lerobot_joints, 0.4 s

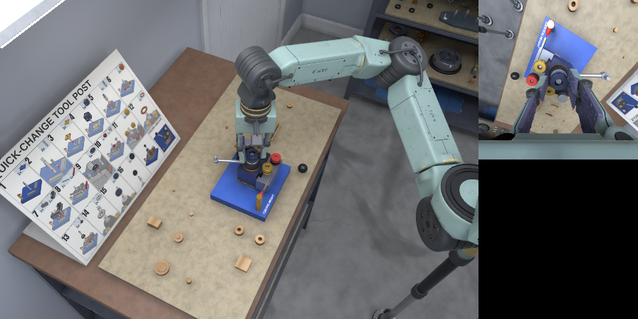R joints 54 107 -71 106 -68 103 -63, 670 15 145, 0 0 -100, 86 50 0, 36. Torso joints 584. Base. Camera 421 551 906, 28 -53 -80, -87 -48 1
{"j1.pos": 54.2, "j2.pos": 106.7, "j3.pos": -70.7, "j4.pos": 105.7, "j5.pos": -68.2, "j6.pos": 103.2, "j7.pos": -63.4, "grip.pos": 30, "t1.pos": 583.9, "forward.pos": 0.0, "left.pos": 0.0, "turn_left.pos": 0.0}

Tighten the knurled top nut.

{"j1.pos": 54.1, "j2.pos": 106.3, "j3.pos": -70.5, "j4.pos": 105.8, "j5.pos": -68.6, "j6.pos": 103.4, "j7.pos": -115.0, "grip.pos": 30, "t1.pos": 584.9, "forward.pos": 0.0, "left.pos": 0.0, "turn_left.pos": 0.0}
